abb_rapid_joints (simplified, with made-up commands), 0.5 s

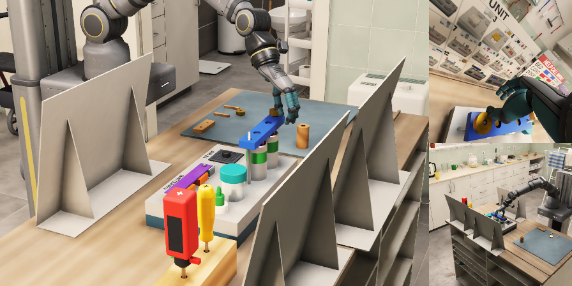R joints 0 49 -25 66 9 33 19, 652 -177 182, 0 0 -100, 82 -58 0, 31, tips 20 24 103, 20 67 105, 5 67 105. Torso joints 583. Base. Camera 1119 -1451 689, -41 82 -39, 90 44 -1
MoveAbsJ [-0.2,49.1,-25.3,66.0,8.7,32.9,18.5], v10, fine, tool0;
g_MoveTo 30.5;
Set_thumb [19.8,23.8,103.3];
Set_index [20.4,67.1,105.1];
Set_middle [5.1,66.8,105.4];
Set_torso [582.6];
Set_base [0.0,0.0,0.0];

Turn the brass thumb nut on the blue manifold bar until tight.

MoveAbsJ [-3.4,45.6,-26.4,72.7,7.8,30.5,19.6], v60, fine, tool0;
g_MoveTo 46.3;
Set_thumb [6.7,7.3,103.4];
Set_index [20.4,67.8,105.1];
Set_middle [5.1,66.9,105.4];
Set_base [-0.2,0.1,0.0];
